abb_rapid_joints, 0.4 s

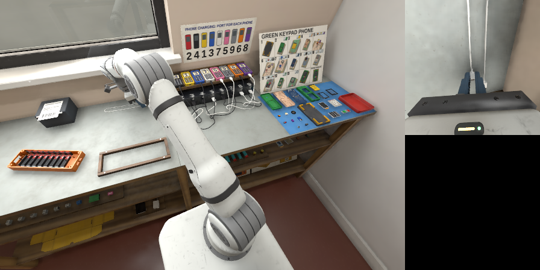R joints -18 48 67 -19 66 124, 725 142 23, 10 -28 -96, 98 -14 14, 11. Torso joints 325. Base. Camera -4 120 572, 59 -25 -77, -39 -92 0
MoveAbsJ [-17.6,47.8,66.6,-18.8,66.3,124.5], vmax, fine, tool0;
g_MoveTo 10.8;
Set_torso [325.1];
Set_base [0.0,0.0,0.0];

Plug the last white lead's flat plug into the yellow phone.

MoveAbsJ [-20.3,35.9,81.6,-17.9,64.5,118.0], vmax, fine, tool0;
g_MoveTo 0.0;
Set_base [0.2,0.0,0.0];
